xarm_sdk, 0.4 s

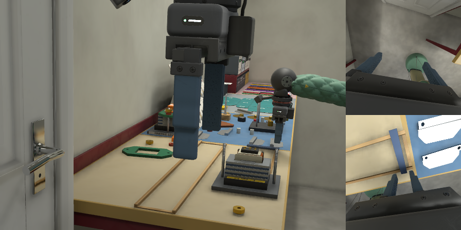R 559 -681 50, 1 0 -100, -4 -100 0, 33. L 605 468 321, 0 0 -100, 0 -100 0, 110. Base. Camera 518 893 422, 26 -95 -19, -96 -27 4
right.set_servo_cartesian([559.0, -680.8, 50.1, -179.8, -0.4, -2.6])
right.set_gripper_position(252)
left.set_servo_cartesian([605.3, 468.0, 321.4, -180.0, 0.1, 0.0])
left.set_gripper_position(850)
base.move(0.0, 0.0, 0.0)

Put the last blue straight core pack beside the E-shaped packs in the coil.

right.set_servo_cartesian([558.7, -680.8, 24.3, -179.8, -0.4, -2.6])
